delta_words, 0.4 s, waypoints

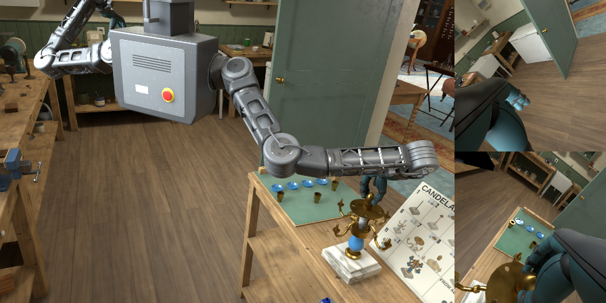R 479 576 861, 0 100 0, -27 0 96, 24, tips 15 27 124, 24 65 126, 7 67 126, -10 40 66. L -498 290 1666, 0 100 0, -43 0 -90, 96, tips 15 12 123, 21 -106 124, 4 -106 125, -13 -107 122. Base. Camera 861, 3 46 89, 100 -6 0

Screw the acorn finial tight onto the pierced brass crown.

R near 1 cw 27 close 18t501517495i499489497m499490496r500500498 L right 0 B500500500
